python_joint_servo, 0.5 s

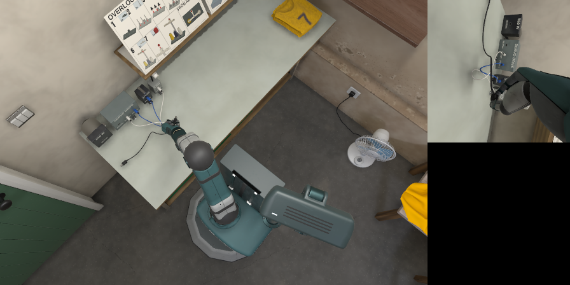R joints 108 23 135 -33 -65, -125 -473 119, -68 -31 -67, 47 -88 -7, 2, tips 14 35 124, 16 60 125, 7 45 63. Torso joints 612. Base. Camera 170 72 1583, -22 -21 -95, -65 76 -2
arm.servo_j([1.893, 0.397, 2.363, -0.574, -1.132])
arm.gripper.move(0.002)
arm.move_thumb(0.014, 0.035, 0.124)
arm.move_index(0.016, 0.060, 0.125)
arm.move_middle(0.007, 0.045, 0.063)
torso.move(0.612)
base.move(0.000, 0.000, 0.000)

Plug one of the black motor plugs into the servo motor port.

arm.servo_j([1.892, 0.396, 2.364, -0.574, -1.131])
arm.gripper.move(0.000)
arm.move_thumb(0.014, 0.041, 0.123)
arm.move_index(0.017, 0.053, 0.123)
arm.move_middle(0.006, 0.045, 0.063)
base.move(0.084, 0.000, 0.012)
